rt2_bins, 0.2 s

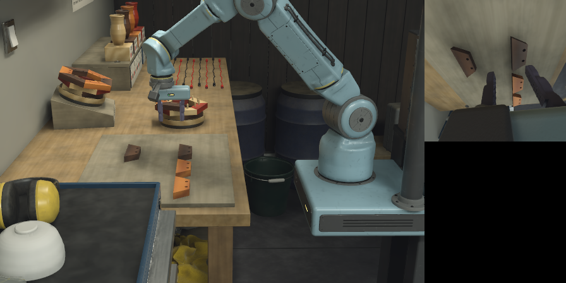R 565 -95 123, 0 0 -100, -100 -6 0, 48. Camera 429 1436 603, 0 -94 -34, -100 0 0

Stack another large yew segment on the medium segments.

0 121 164 127 128 128 127 86
